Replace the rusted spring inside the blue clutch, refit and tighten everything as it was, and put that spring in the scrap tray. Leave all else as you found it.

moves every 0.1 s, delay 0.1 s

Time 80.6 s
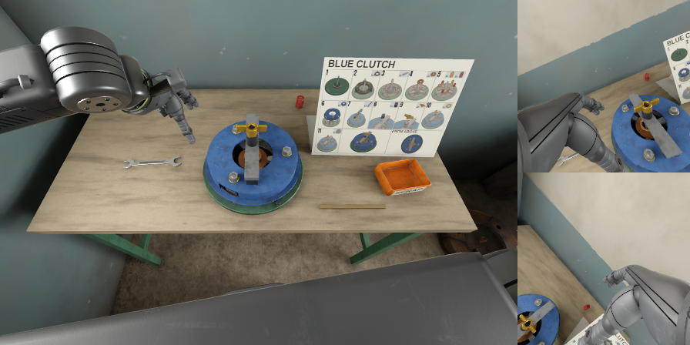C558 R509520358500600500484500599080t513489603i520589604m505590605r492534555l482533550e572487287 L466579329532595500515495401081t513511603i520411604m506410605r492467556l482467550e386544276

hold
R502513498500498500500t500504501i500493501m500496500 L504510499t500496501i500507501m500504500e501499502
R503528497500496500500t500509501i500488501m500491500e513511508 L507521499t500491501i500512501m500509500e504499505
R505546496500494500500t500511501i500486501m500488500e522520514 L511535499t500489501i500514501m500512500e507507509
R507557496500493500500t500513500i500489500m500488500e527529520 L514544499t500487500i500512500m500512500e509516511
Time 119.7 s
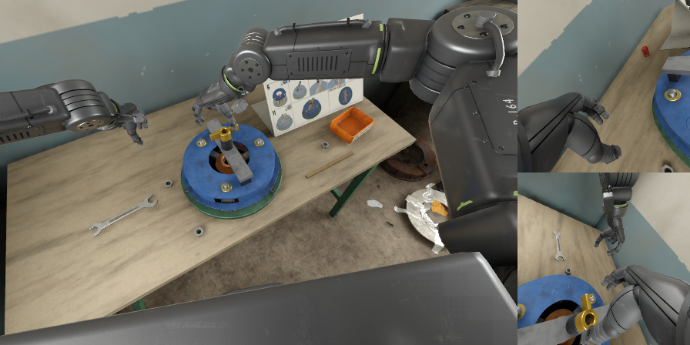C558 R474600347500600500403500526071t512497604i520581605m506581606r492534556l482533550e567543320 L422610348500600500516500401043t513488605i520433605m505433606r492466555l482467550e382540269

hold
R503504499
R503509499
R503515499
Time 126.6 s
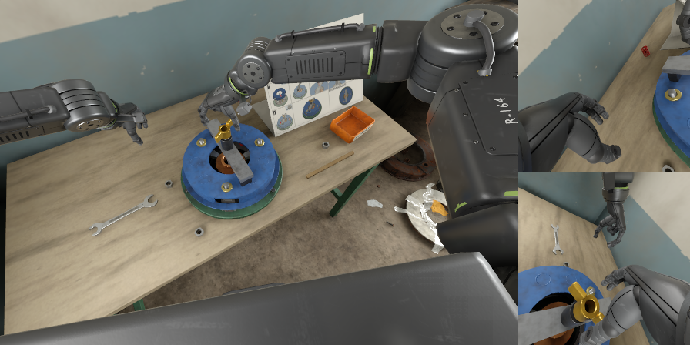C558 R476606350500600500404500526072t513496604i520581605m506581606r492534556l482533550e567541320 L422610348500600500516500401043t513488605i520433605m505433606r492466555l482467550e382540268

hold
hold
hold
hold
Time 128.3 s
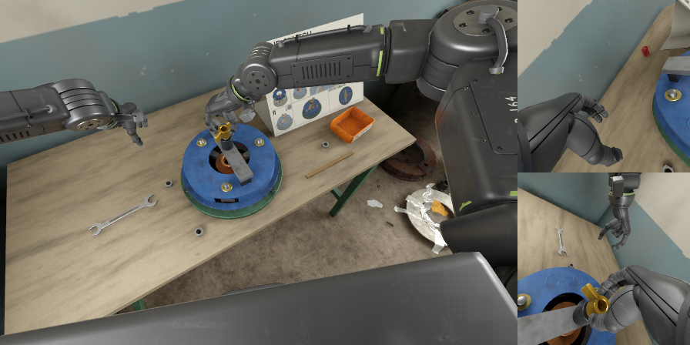C558 R477606348500600500403500526025t513518605i520555606m506557606r492534556l482533550e567541320 L422610348500600500516500401050t513492605i520430605m505429606r492466555l482467550e382540269

Rt500506499i499498499m500498499r500500499 L502499499
R501496499t501513497i499495498m499495498r500500498l501501498 L513498499500502500500
R501493499t501516496i499493498m499493497r500500497 L526496498500505500500
R501487499l501500498 L542494498500509500500
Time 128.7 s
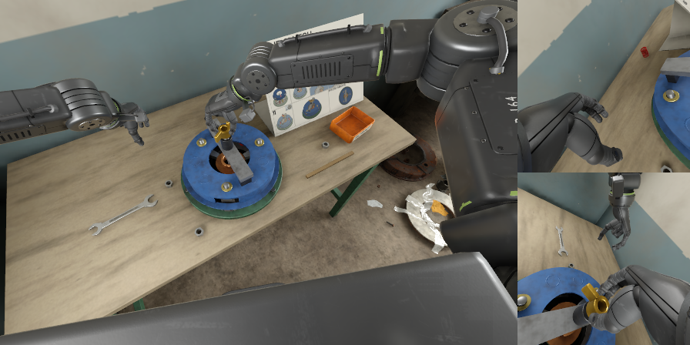C558 R477605348500600500404500526023t513519604i520554605m505556605r492534554l482533548e568541320 L426609348500600500514500401050t513492605i520430605m505429606r492466555l482467550e383540270

R503482499t501515497i499492498m500492497r500500498l500500498 L552493498500511500500e518494524
R514478501500502500500r500500498l500500498 L560492498500512500500e524492529
R527477504500505500500r500500498l500500498 L564491498500513500500
R543490508500508500500r500500498l500500498e533494489 L567491498500514500500
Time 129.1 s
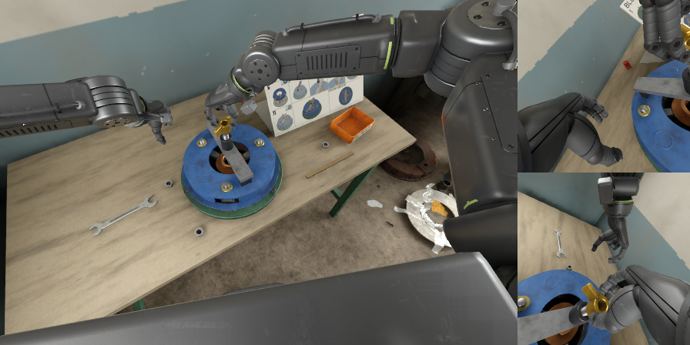C558 R480599348500600500404500528023t513519605i520553605m505556605r492534551l482533546e572538318 L444607348500600500501500400050t513492605i520430605m505429606r492466555l482467550e390537278

R554505510500509500500e540501486 L567491498500514500500
R560519511500510500500r500500498l500501498e542507484 L566492498501513500500
R562523511500511500500e541510482 L562494498501513500500
R562524511500511500500 L552503498500511499500
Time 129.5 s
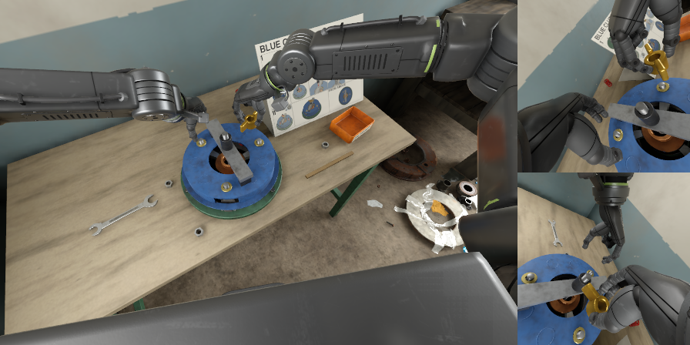C558 R498603352500600500408500539023t513519605i520553605m505556605r492533549l482534544e585539313 L466605348499600500485500401050t513492605i520430605m505429606r492466555l482467550e400536288

R561525511500511500500t500515496r500501499l500501499 L539514498500508499500
R560524511500511499500 L523523498500505499500
R560524511500511499500 L510526499
R560524511500511499500e528511478 L502523499
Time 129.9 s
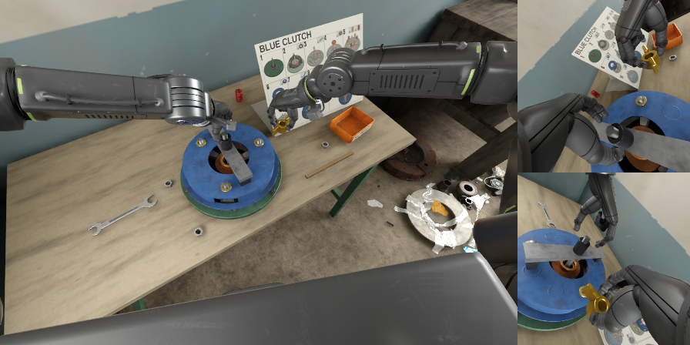C558 R519611356500600500414500551023t512519605i520553605m505556605r492534548l482535543e598544305 L476610348500600500477500403050t513492605i520430605m505429606r492466555l482467550e406540294

R560524511500511499500t501515496r500501499e525511479 L499518498
R561524511500511499500e522511479 L498511498
R561524511500511500500e520512480
R561524512500511500500e517513481
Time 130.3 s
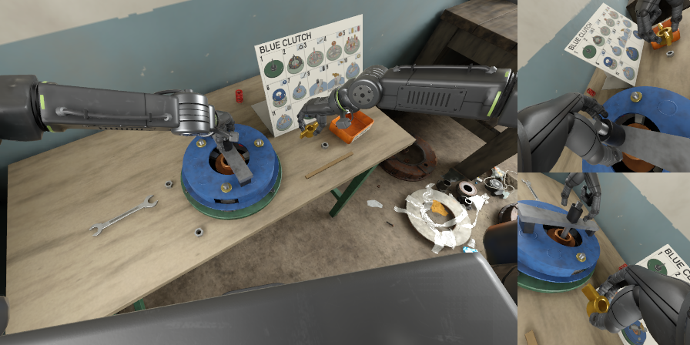C558 R540621361500600500421500561023t512519604i520553605m505556605r492535547l482535543e607548297 L476616348500600500477500403050t513492605i520430605m505429606r492466555l482467550e407544294

R560524512501511500500e513511485
R560524512500511499500
R561524511500511499500
R561523511500511499500
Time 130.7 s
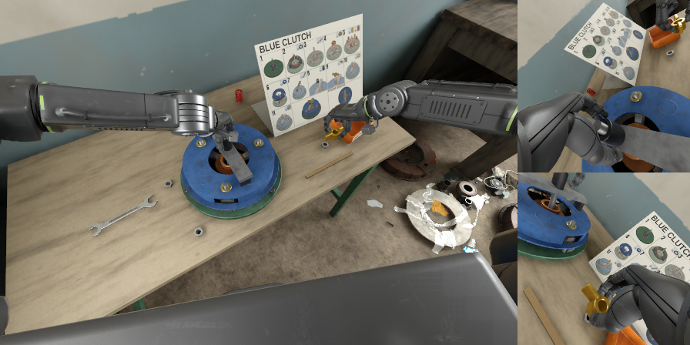C558 R561629365499600499430500571023t512519604i520553605m505556605r492535547l482535543e611552292 L476616348500600500477500403050t513492605i520430605m505429606r492466555l482467550e407544294

R561523511501511499500
R560523512501512499500
R560524512501512499500
R559523512500511500500
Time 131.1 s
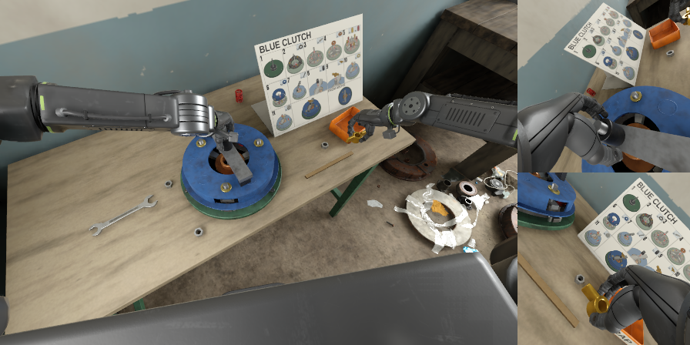C558 R582638370500600500440500580023t512519604i520553605m505556605r492535547l482535543e612558289 L476616348500600500477500403050t513492605i520430605m505429606r492466555l482467550e407544294

R556523511500510500500
R547524509501509500500
R536524506501507499500
R521522503
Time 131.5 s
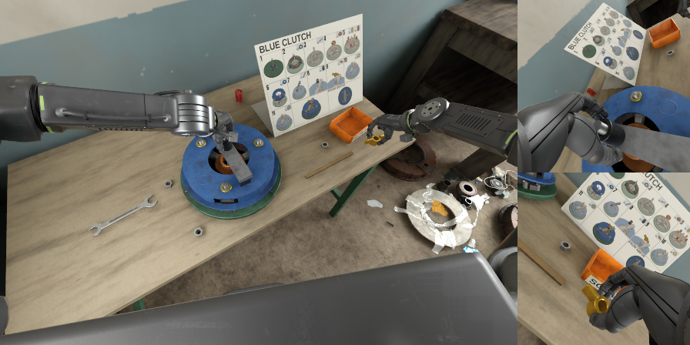C558 R599646373499600500449500586023t512519604i520553605m505556605r492535547l482535543e610565290 L476616348500600500477500403050t513492605i520430605m505429606r492466555l482467550e406544294

R509518501e489514509
R501513499e492510508
R498508499e494507506
R499503499e496505504
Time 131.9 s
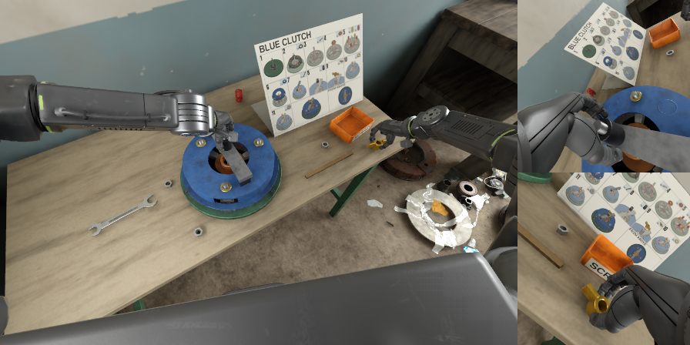C558 R602652374500600500450500587023t512519604i520553605m505556605r492535547l482535543e607569292 L476616348500600500477500403050t513492605i520430605m505429606r492466555l482467550e406544294

Re497502503
L500499499
hold
hold
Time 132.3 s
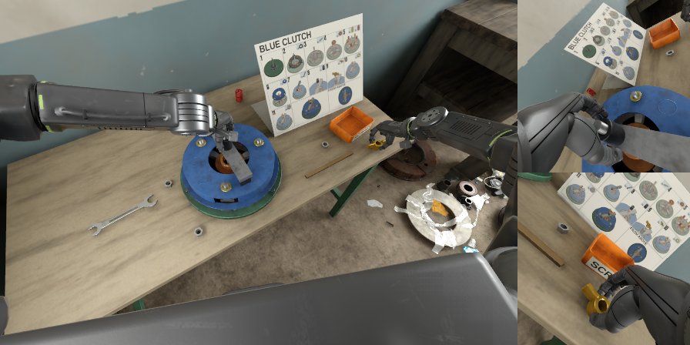C558 R602652374500600500450500587023t512519604i520553605m505556605r492535547l482535543e607569293 L476616348500600500477500403050t513492605i520430605m505429606r492466555l482467550e407544294

hold
Rt502515497m500493498r499501500
hold
L498500498
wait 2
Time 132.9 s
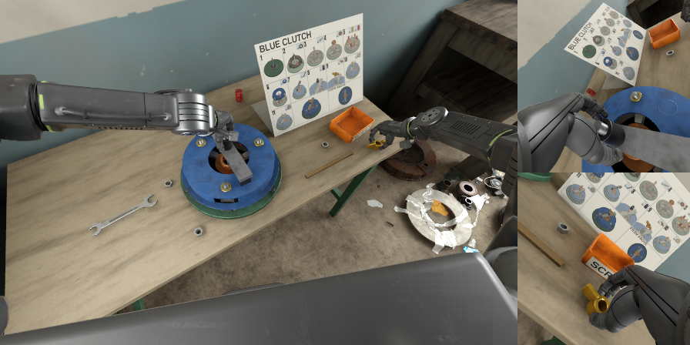C558 R602652374500600500450500587023t512519605i520553605m505556605r491536547l482535543e607569293 L476616348500600500477500403050t513492605i520430605m505429606r492466555l482467550e407544294

L498499499
hold
L499499499
hold
Rt501508499i499496499m500496499 Lt500494500i500506500m500506500
Rt499500500i500499500m500499500 L500500499t500489500i500512500m500511500
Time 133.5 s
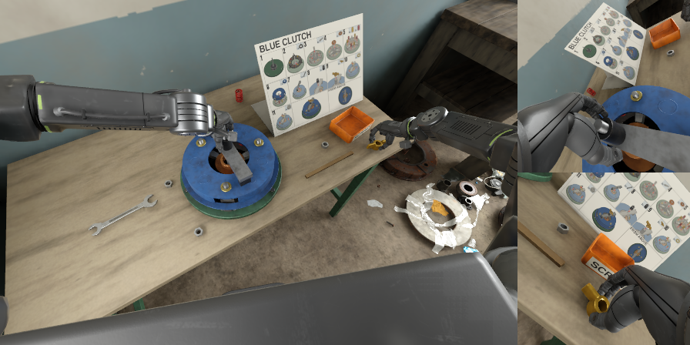C558 R602652374500600500450500587023t513519605i520553605m505556605r491536547l482535543e607569293 L476616348500600500477500403048t513491605i520431605m505430606r492466555l482467550e406544294

R499497499t500499500i500501500m500501500 Lt500488500i500512500m500512500
R499493498t500499500i500502500m500502500 Lt500489500i500512500m500513500
R499486498t500499500i500503500m500503500 Lt500491500i499500500m500506500
R499479498t500498500i500503500m500503500 Lt500500499i499501500
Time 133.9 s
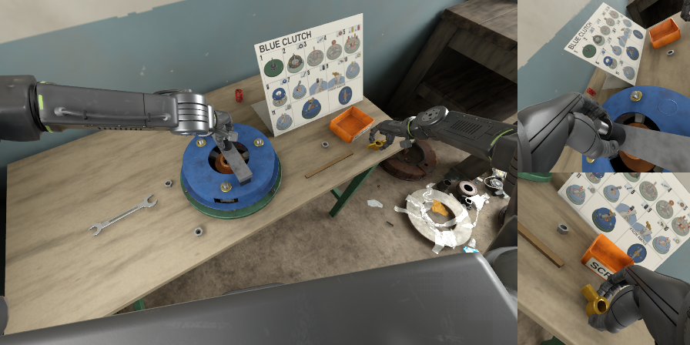C558 R602650374500600500450500587027t512517605i520556605m505558605r491536547l482535543e608568292 L476616348500600500477500403026t512481605i521442606m505443606r492466555l482467550e406544294

R492473497500498500500t500493500i500510500m500508500r500500501l500499503 L499497498t501494498i499504499m500503498
R480470495500494500500t500489500i500515500m500512500r500498505 L499493498t501489497i499508498m500506497r500500498l500500498
R465470492500488500500t500490500i500514500m500512500r500499504l501499505 L499485498l501500498e502489500
R451473489500483500500 L499476498t501488497i499508498r500500497
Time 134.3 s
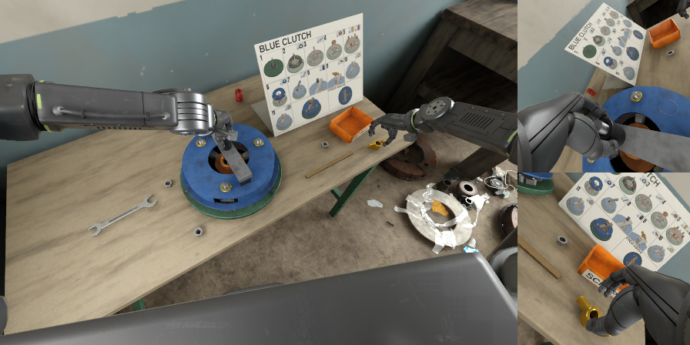C559 R596642373500600500445500583050t512507605i520570606m505570606r491534551l482534546e611561289 L476614348500600500477500403025t513481604i520442605m505444605r492466554l482467548e406542294

R441475486500479500500r500500502l500500502 L499468498t501486497i499508498m500506498l501500498
R437476485500477500500l500500501e498488505 L499460499r500500498
R435477485500477501500i500501500r500500502l500500501e495489509 L493460503t501485496i499509498m500507497r500500498l500500498
R435477486500477501500 L483464512r500500498l500500498
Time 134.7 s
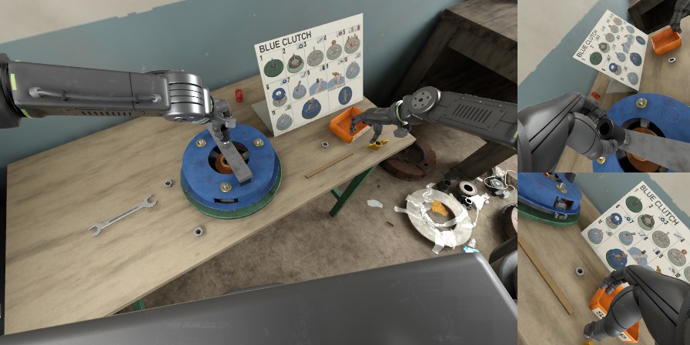C558 R577634369501600501426500567056t512505605i520573606m505573605r491535553l482534548e612557290 L475603348500600500477500403025t513480604i520442605m505444605r492466551l483467546e405535292

R435477486499477501500r500500502l500500501 L471481522r500500498
R435477485499477500500 L461505529r500500498l500500498
R435477485499477500500 L455525533e491516497
R435477485500477500500r500499501 L453537534
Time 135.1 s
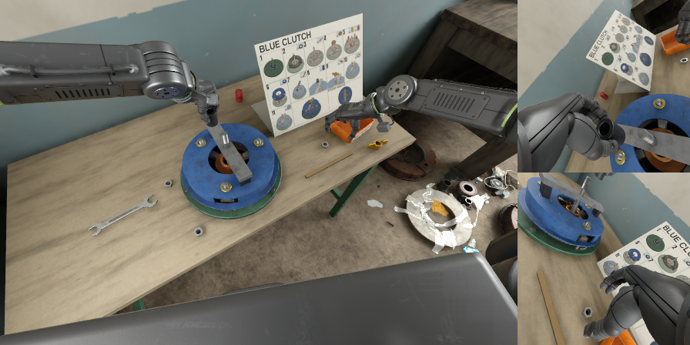C558 R555626364500600500411500545056t512504605i520574606m505573605r491535555l481534549e609555295 L465601357500600499477500403025t513480604i520442605m505444605r492466549l482467544e401536290

R436477486500477501500e478495524 L453541534m500506498r499499499l500499499
R436477485500477501500e474493527 L456544532
R436478485500477501500 L459549529
R436478485500477500500 L464554526
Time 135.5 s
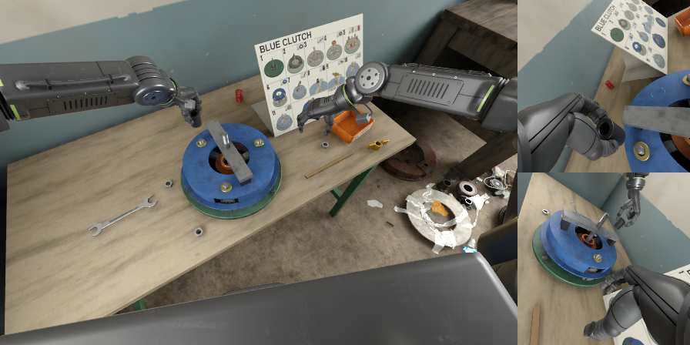C558 R533619359500600500402500519056t512504605i520574606m505573605r491534556l481534549e601552302 L450616368500600499477499403025t513480604i520442605m505444605r491466548l482466543e401544290

R437477486500477500500l501499500 L468558523r500499499l500499500e515537510
R437477485500477500500 L472560520
R437477485500478500500 L476557517
R437478485500478501500l500500501e452496526 L480552513
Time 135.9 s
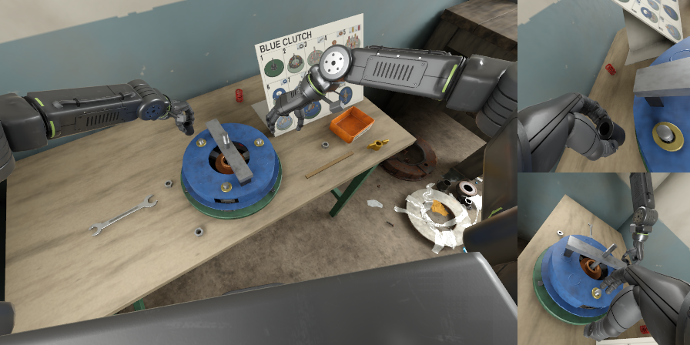C559 R512612355501600500400501492056t512504605i520574606m505573605r491533556l482533550e589551311 L440636376500600499477499403025t512480604i520442605m505444605r491465547l482465543e406557293

R437478485500478501500e447496525 L486542509
R436479485500477501500e444496522 L493531504
R439489486500478500500e441501519 L498521500
R445506487500480500500 L500512499
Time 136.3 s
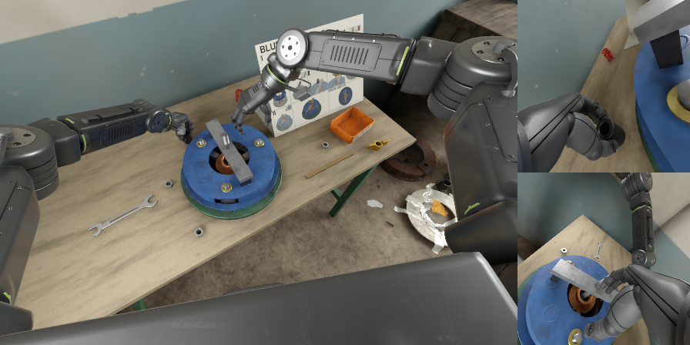C559 R491605350500600500406500466056t512504605i520574606m505573605r491533556l482533550e572549319 L436648379500600499477499403025t512480604i520442605m505444605r491465547l482465543e411567294

R455523489500484500500 L501506498
R466533491500488501500
R479536494500492501500 L502500498
R490533496
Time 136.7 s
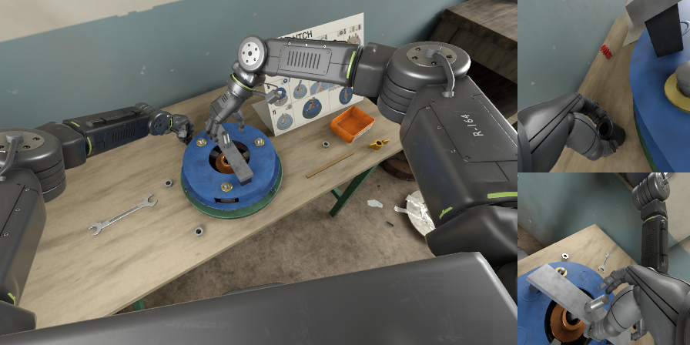C559 R477614348500600499413500451056t512504605i520574606m505573605r491533556l482533550e557556321 L436650379500600500477500403025t512480604i520442605m505444605r491465547l482465543e412568294

R497528497
R500522498501500500500
R501514499
R501507499
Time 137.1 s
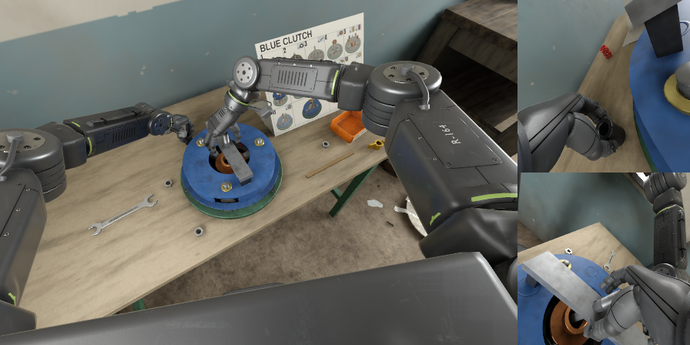C559 R476622347500600500413500450056t512504605i520574606m505573605r491533556l482533550e554561321 L436650379500600500477500403025t512480604i520442605m505444605r491465547l482465543e412568294

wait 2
R501499499
hold
Ri500498500m500497500 Lt501489497i499507498m500505498r500499500
R501499498t501506500i500492500m500492500 Lt500496499i500502499m500502499
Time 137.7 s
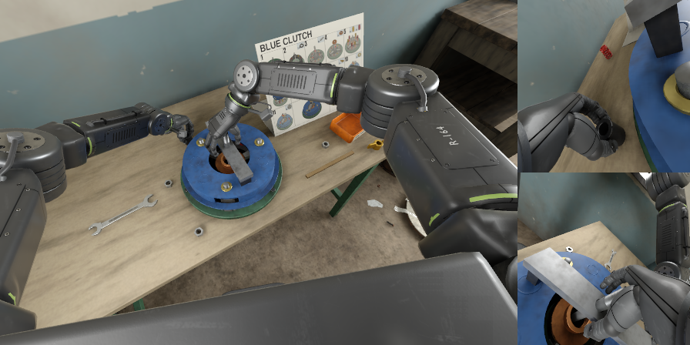C558 R476623347500600500413500450056t512504605i520573606m505573606r491533556l482533550e555561321 L436650379500600500477500403025t512480604i520442605m505444605r491465547l482465543e412569294

R502500497t501509500i500489500m500488500 L501498498t500501500i500499500m500499500r500501500
Rt500509500i500489500m500488500e499498500 L501494498t500501500i500498500r500501500
Rt500509500i500488500m500487500 L501488498t500501500i500498500m500498500
Rt500503500i500494500m500494500 L501480498t500502500i500498500m500498500
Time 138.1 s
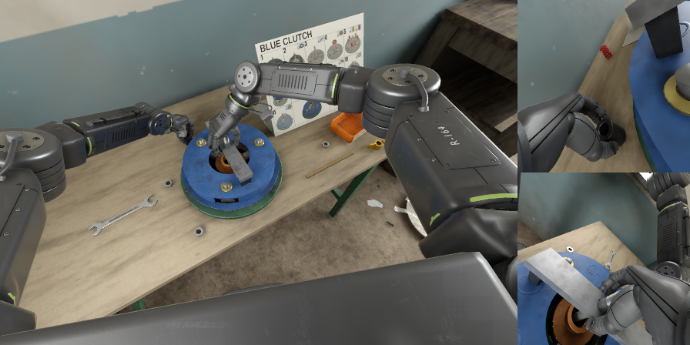C559 R477623347500600500413500450035t513513605i520560606m505560606r491533556l482533550e555561321 L436649379500600500477500403029t512482604i521440605m505442605r492465547l482465543e412568294

Rt500504499i499497499m500496498 L501475497t500505500i500495500m500493500r500500501l500500501
Rt501519496i499492498m500492496r500500498l501500498 L503472493500506500500t501510500i500490500m500488500l500501503
R501498499t503532491i498487496m499486494 L506472488500513500500t501514500i499486500m500485500r500501505l500501502
R501493499t503534489i498484495m499484493r500500497l501500498 L508475483500519500500t500510500r500501504l501501504
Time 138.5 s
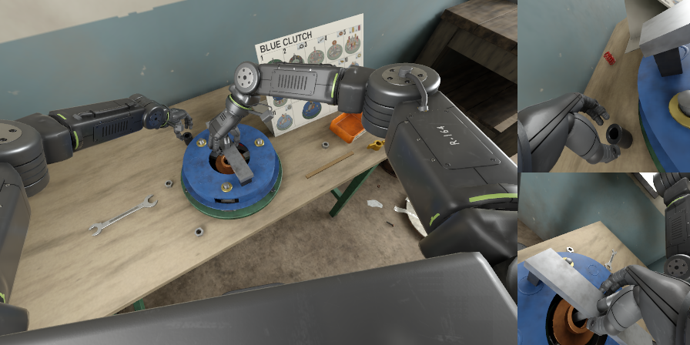C559 R477624347500600500413500450032t513514605i520559605m505559605r491533554l482533549e555561321 L437641377500600500472500404049t513492604i520430605m505430606r492466549l481466545e407562292

R500485499t503536487i498481494m499481492l501500498 L509478480500522500500t500505500l500500503e483492490
R500473499t503535488r500500498 L509481479500523500500r500500502
R500460498r500500498l500500498 L509480479500523500500l500500501
R501446498r500500498l500500498 L510480478500523500500r500500502l500500501
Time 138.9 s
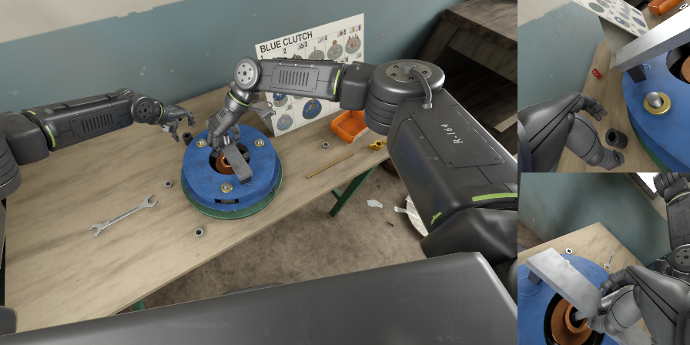C559 R477618347500600500413500450032t513514605i520558606m505558606r492533552l483533547e556558320 L440634371500600500448500415060t512497604i520424605m505425605r492466553l481466548e401560288

R503440498500501500500e506470502 L510481478500523500500r500500502
R513446500500505500500r500500498l500500498e515471500 L509484479500523500500
R525460501500510500500e530477496 L509487480500523499500r500500501l501501501
R540485503500516500500e542489493 L510488480500523499500
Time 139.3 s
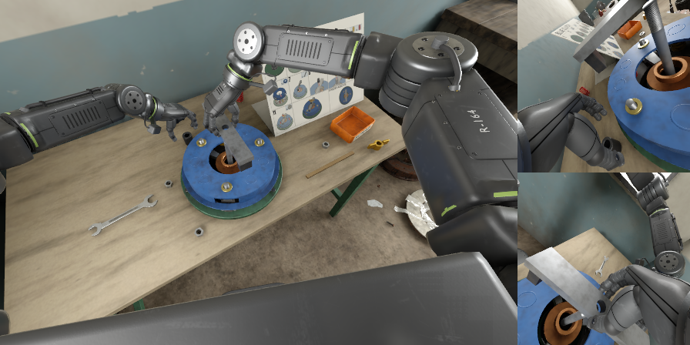C559 R480601347500600500411500454032t512514605i520558606m505558606r492533550l482533544e562549321 L443628365500600500427500432060t513497604i520424605m505425605r492466555l482466549e397560285

R550509504500520500500r500501498l500501499e549500489 L511490480500523500500
R554528505500522500500e548509486 L510491480500523500500
R554536505500522500500e547512483 L510494479500523500500
R553538505500522500500e542513482 L509496480500522500500
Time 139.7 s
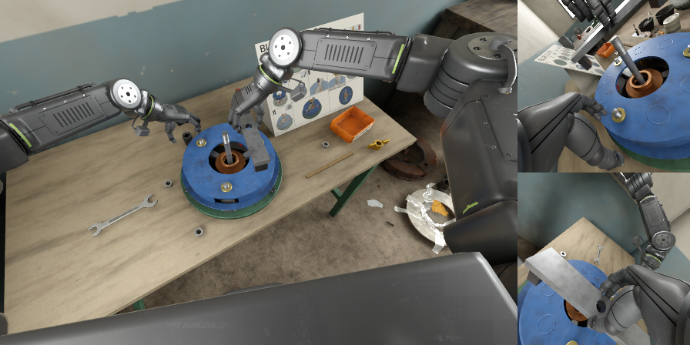C559 R496608349500600500403500477032t512514605i520558606m505558606r492534548l482534544e579550316 L445625358500600501411500454060t513497604i520424605m505425605r492466555l482467550e395561284

R552539504500522500500e538514481 L509499479500522500500
R552538504500521500500e535513480 L508500480500523500500
R551539503500521499500e530512481 L509503479499523500500
R549539503500520499500e527512481 L509503480499523500500
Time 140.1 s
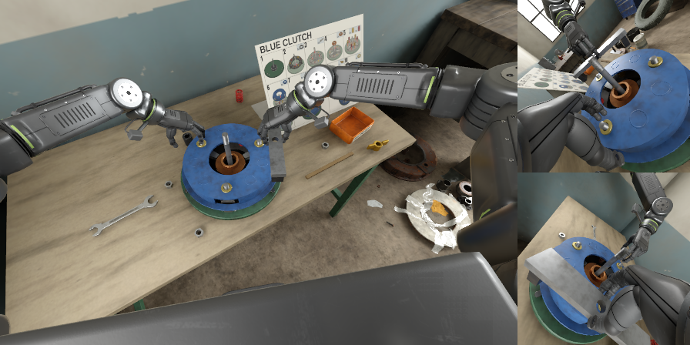C559 R514624351499600499400499502032t512514605i520558606m505558606r492534548l482534543e592555309 L448626352500600501402500479060t513497604i520424605m505425605r492466555l482467550e396563284

R546538504501519499500e521515483 L508503480500522500500
R539536503501517500500e515514487 L508503480500522500500
R531532502501513500500e509512491 L507503481500521500500
R519527500500508500500 L505502486500515500500
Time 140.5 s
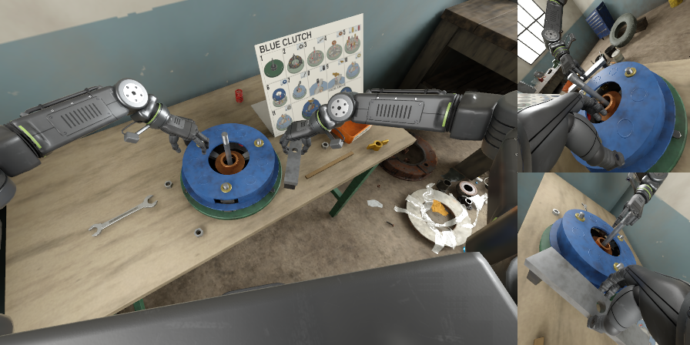C559 R528638353499600500403499523032t512514605i520558606m504558606r492534548l482534543e598560303 L451627346500600500400500505060t513497604i520424605m505425605r492466555l482467550e397564285

R509521499 L502500492
R502515499
R499508498501500499500
R499502499
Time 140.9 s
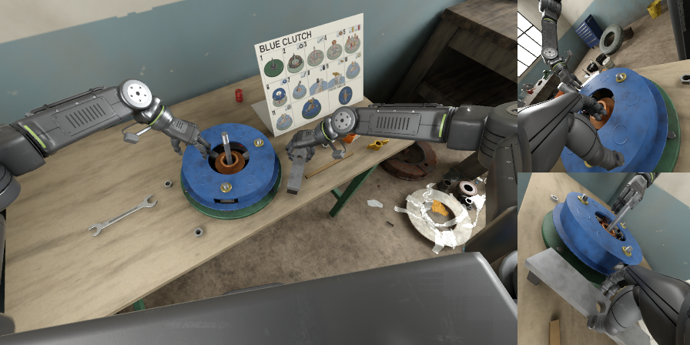C559 R531645353499600500403500526032t512514605i520558606m504558606r492534548l482534543e598563303 L452628344500600500401500512060t513497604i520424605m505425605r492466555l482467550e398565285

R499498498
R499498498
hold
hold
R499500498t501519496i499491498m500490497r500501500
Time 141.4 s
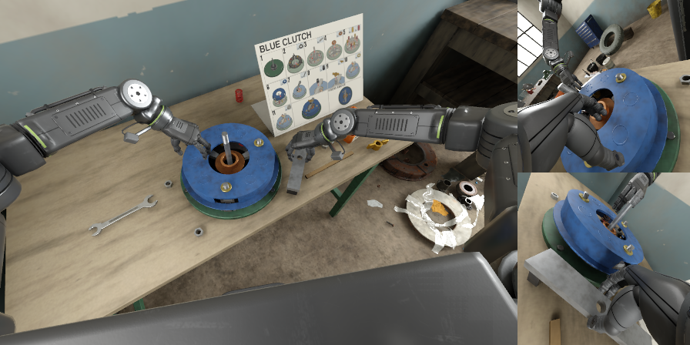C559 R531646354500600500403500526032t512513605i520558606m505558606r492534548l482534543e598563304 L452628345500600500401500512060t513497604i520424605m505425605r492466555l482467550e398565285

R499499498t500501500i500501500m500500501r500500499
R499496498t500499500m500501500r500499500
R499492499i500502500m500502500r500499500
R499487499t500500499i500502500m500503500
R498481499t500499500i500503500m500503500
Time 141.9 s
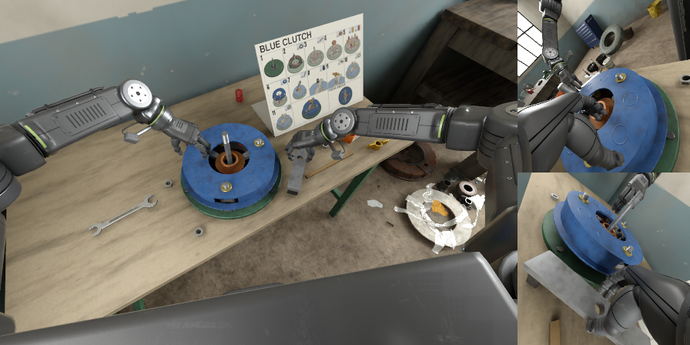C558 R531644354500600500403500526038t512509605i520560606m505560606r492533548l482534543e598563304 L452628345500600500401500512060t513497604i520424605m505425605r492466555l482467550e398565286

R492473497500497500500t501497500i500508500m500508500r500500502l500499502
R484467495500493500500t500493500i500512500m500512499r500501504l500499504
R473466493500488500500t500493499i500513499m500513499r500500504e490488510
R465469491500483500500t500496500i500508500r500499503e483489515
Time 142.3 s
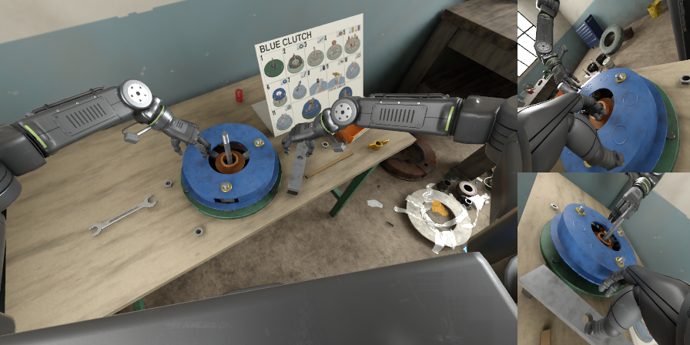C558 R526634353500600501402500520055t512504604i520572606m505572605r492534551l482533547e598558304 L452628345500600500401500512060t513497604i520424605m505425605r492466555l482467550e398565286

R458478490499480500500m501504500r500500502l501500501
R455487490500479500500r500500502l501500501
R455493490500479500500l500500501
R458495490500481500500r500500502l500500501
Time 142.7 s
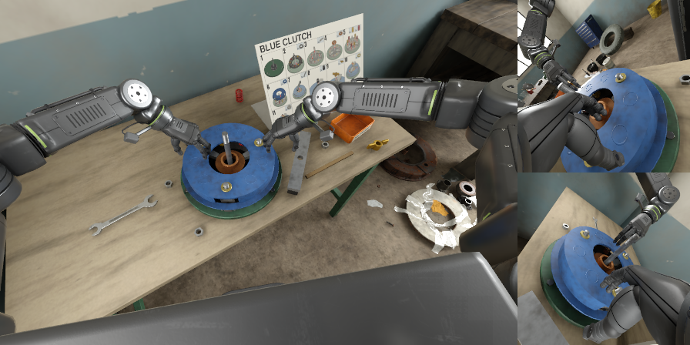C558 R512628350500600500400500496061t512502605i520576606m506576605r492533554l482533548e590558311 L452628345500600500401500512060t513497604i520424605m505425605r492466555l482467550e398565286

R464496490500483500500l500500502
R472497492500487500500e474503512
R483498495500492501500
R492499497
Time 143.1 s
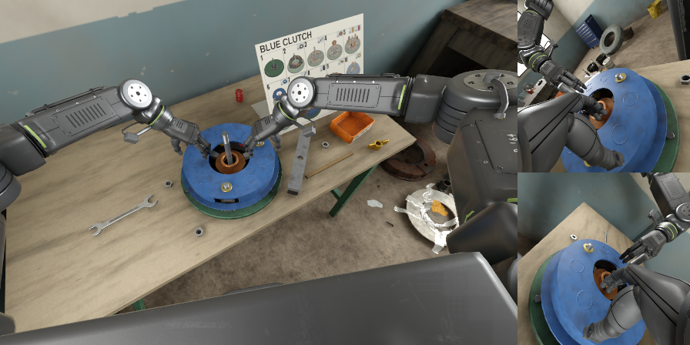C558 R501628347500600500402500479061t512502605i520576606m506576605r492533555l482533550e581559315 L452628345500600500401500512060t513497604i520424605m505425605r492466555l482467550e398565286

hold
R500499499500500500500
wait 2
Lt500501500
Lt500503500i500496500m500497500r500501504l500500501
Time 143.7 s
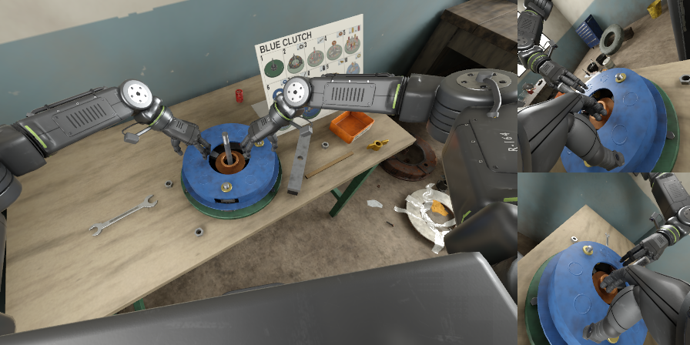C558 R501628347500600500402500478061t512502605i520576606m506576605r492533555l482533550e580559315 L452628345500600500401500512060t513497604i520424605m505425605r492466555l482467550e398565286

Lt500508500i499491500m499493500r499499521l501502512
Lt500511499i498491500m499489500r498478542l499492532
Lt500510499i498492499m499489500r498452541l495465539
Li499495499m499493500r499452524l493448523
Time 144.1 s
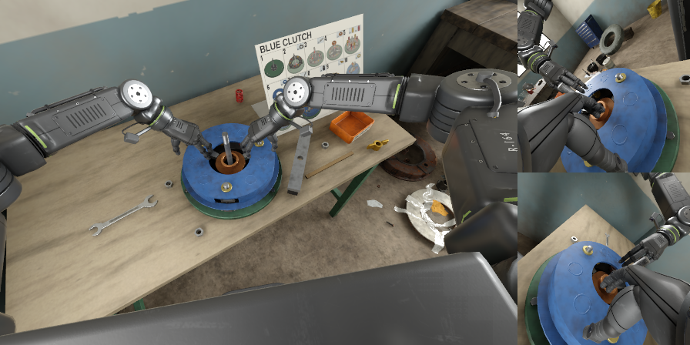C558 R501628347500600500402500478061t512502605i520576606m506576605r492533555l482533550e580559315 L452628345500600500401500512081t512508604i518413605m504414606r490447598l481459584e398565286

Lr500468505l495458504
Lr500484498l499479495
Lr500491498l500492497
Ri500501500
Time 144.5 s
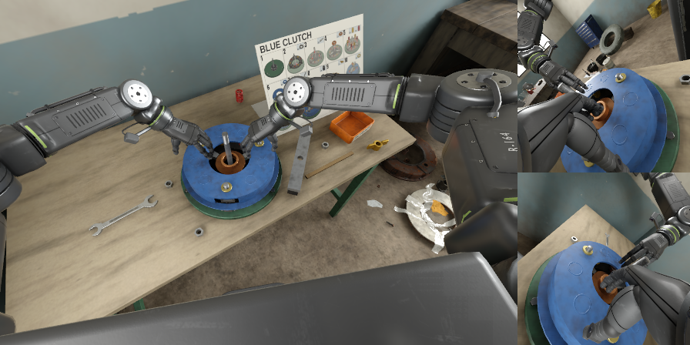C558 R501628347500600500402500478061t512502605i520576606m506576605r492533555l482533550e580559315 L452628345500600500401500512081t512510603i518411604m503411606r490412602l476415587e398565286

Rt500497500i499504500m499502500r500499504l500500501 Ll500498499
Rt500492500i498508500m499506500r499502523l501497511 Ll500498499
Rt500489499i498509499m498511500r498524543l499508532
Rt500491499i498509499m499511500r497549541l495535539
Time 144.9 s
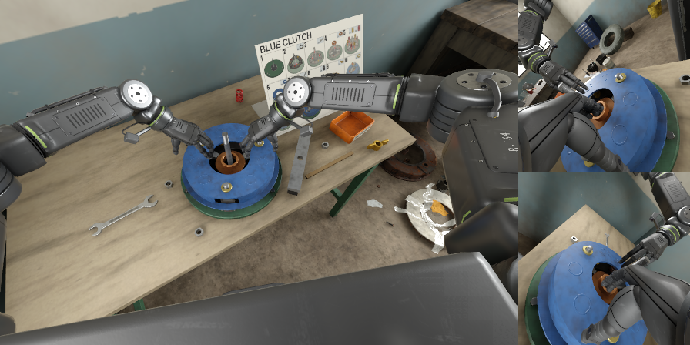C558 R501628347500600500402500478075t512495605i519584606m504582606r491536581l483530565e580559315 L452628345500600500401500512081t512510603i518411604m503411606r490410602l476413586e398565286

Rt500495499r499549522l493553523
Rr500534503
Ri500501500r500516498l499521495
Rl501508497
